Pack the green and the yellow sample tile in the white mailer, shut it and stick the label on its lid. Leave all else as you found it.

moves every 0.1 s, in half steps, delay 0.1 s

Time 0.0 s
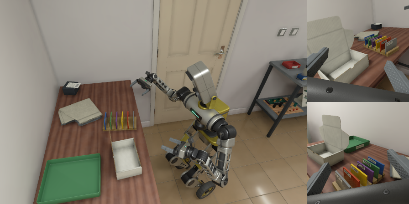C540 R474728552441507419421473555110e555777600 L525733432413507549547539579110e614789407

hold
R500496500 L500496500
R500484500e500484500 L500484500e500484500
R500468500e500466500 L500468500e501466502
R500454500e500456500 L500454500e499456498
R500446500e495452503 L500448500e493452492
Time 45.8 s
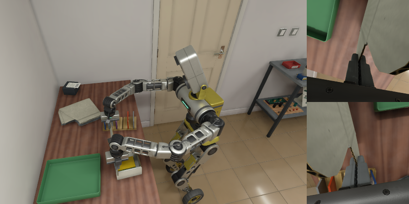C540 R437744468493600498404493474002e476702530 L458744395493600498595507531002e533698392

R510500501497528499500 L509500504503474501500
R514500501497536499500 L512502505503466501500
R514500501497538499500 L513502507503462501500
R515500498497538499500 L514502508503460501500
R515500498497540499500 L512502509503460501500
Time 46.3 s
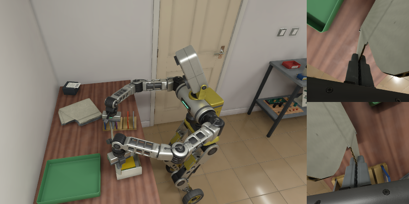C540 R440744468493600498400493502002e476703532 L460744397493600498582507556002e535698389

R514500497497540499500 L510500510503460501500
R514502497497540499500 L510500510503460501500
R513502495496540500500 L510500513503462501500
R515500494497540499500 L508500514504462500500
R514500492497540499500 L508500514504462500500
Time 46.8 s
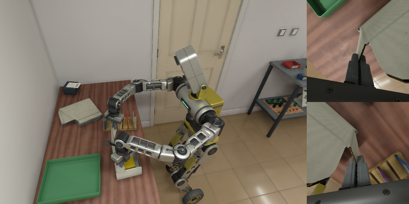C540 R443744467493600498408494538002e476704533 L463744399493600498557506582002e537699386

R513500490497540499500 L507500512503460501500
R513500490497538499500 L506500515503460501500
R513500490497538499500 L503500514504462500500
R512502489497540499500 L503502514503462501500
R509502488497540499500 L503502514503462501500
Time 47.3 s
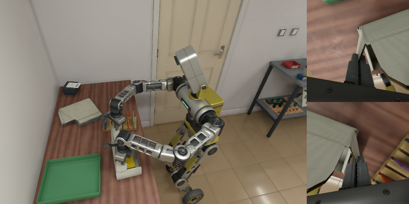C540 R447744465493600498427497568002e476705532 L465744403493600498525504597002e538699386

R509500488497538499500 L502500515503462501500
R509500488497538499500 L502500515504462500500
R508500486497540499500 L500500516503462501500
R506500485497540499500 L500500516503462501500
R507500487498538501500 L499500514503462501500
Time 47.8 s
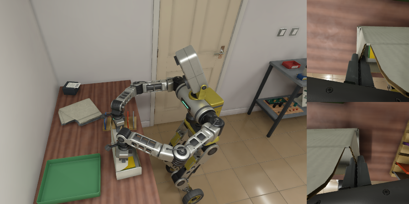C540 R449744462493600498457499590002e476706530 L465744407493600498489502599002e537700386

R510504490495534507500 L504504516502466508500
R517508493493528516500 L510508515500472516500
R522512499492516523500 L518512513496484525500
R525518504491506530500 L525518509493494529500
R527522508491502533500 L527522508491498533500
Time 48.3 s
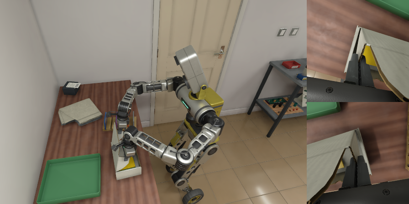C540 R453746460482598495479502598002e476708532 L467746410482598495466499594002e541702382

R525524509491500533500 L526524506491500533500
R524526510493498533500 L523526505490502531500
R523528508493498533500 L523528505490504531500
R520528507493496533500 L523528504488504532500
R518530508496494534500 L520528503487506530500
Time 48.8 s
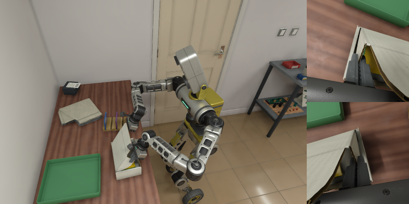C540 R460753462450586485477503597002e477714541 L474753412450586485468498595002e555708373

R516530507496494534500 L517530502485506531500e532524487
R513532507496494534500 L516530500485506531500e532522487
R512526505498496529500 L512526500487504526500e522528495
R509520504498498522500e501506497 L508520502490504519500e517524497
R505512502498498513500 L504512500
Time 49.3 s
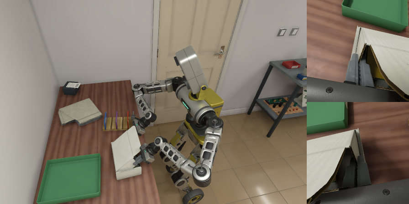C540 R464760464428567480472499596002e478720543 L479760413428567479473502596002e563715369

L501504502499500503500
L500500500500500500500
hold
hold
R499500498500500500518
hold
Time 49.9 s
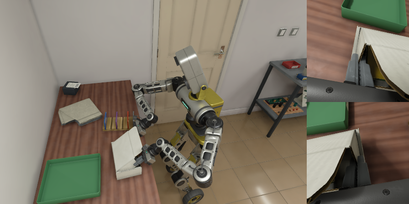C540 R464761464426564479471499596002e478720543 L479761413426564479474502597002e565716369

hold
hold
R504496503
R520482507e494476497
R534466516e489448492
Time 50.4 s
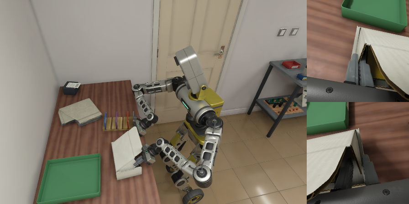C540 R465761465426564479471499596020e478720543 L479761413427565479474502597002e565716369

R536456535e487420510
R520450553502500499505e493420533
R486442540504502491500e498436547
R455438509504502482508e503450539 Le500500500
R437446478505502477500
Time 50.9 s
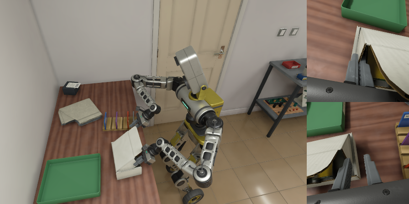C540 R468747473429567480471498596033e476703548 L479761413427564479474502597002e565716369

R435464456505500477519
R445500437505500481500
R455534427503500485520
R460552419502500487500
R460556419502500487519
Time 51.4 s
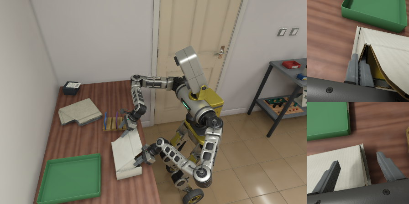C540 R453746458442580483472500596072e476699541 L479761413427565479474502596002e565716369

R461556421504500486500
R461556421504502486519
R462558423502500487500
R464562431501500490500
R468564454502500495500
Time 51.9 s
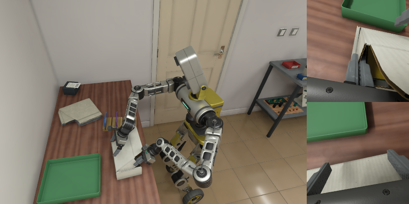C540 R442761438453587486473500596110e479707518 L479761413427565479474502596002e565716369

R477562476
R493548495
R505530502 L498500501501500502518
R505512502
hold
